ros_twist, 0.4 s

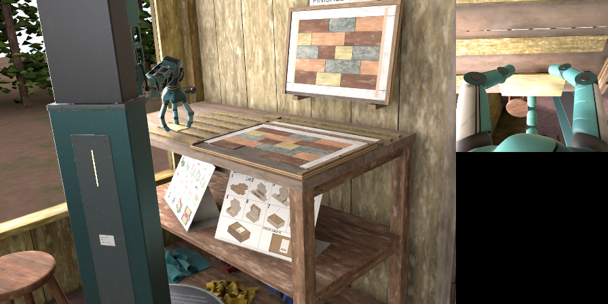R 409 19 49, 0 0 -100, -90 -45 0, 68, tips 0 -42 152, 36 21 152, -38 22 152. Base. Camera -1157 -704 452, 91 30 -29, 30 -95 -8

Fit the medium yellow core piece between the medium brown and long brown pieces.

twist: {linear: {x: -0.117, y: -0.194, z: 0.006}, angular: {x: 0.00, y: 0.02, z: 0.02}}
gripper: {position: 0.053}
thumb: {thumb_x: 0.000, thumb_y: 0.000, thumb_z: 0.000}
index: {index_x: 0.000, index_y: 0.000, index_z: 0.000}
middle: {middle_x: 0.000, middle_y: 0.000, middle_z: 0.000}
cmd_vel: {linear: {x: 0.000, y: 0.000}, angular: {z: 0.000}}
